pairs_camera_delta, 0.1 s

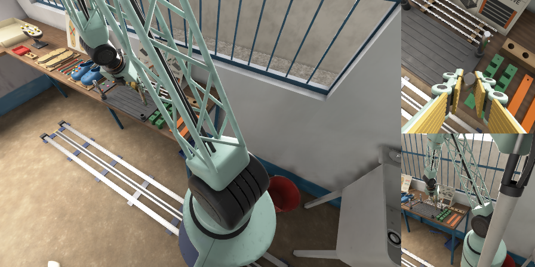R -325 -240 901, 4 14 99, 100 5 -5, 20. Base. Camera 843, 0 -58 -81

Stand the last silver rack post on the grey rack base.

position x=-33 y=+14 z=+9 rotation rx=-0.4 ry=-2.4 rz=-1.6 grip=-20 | base forward=+0 left=+0 turn_left=+0.0
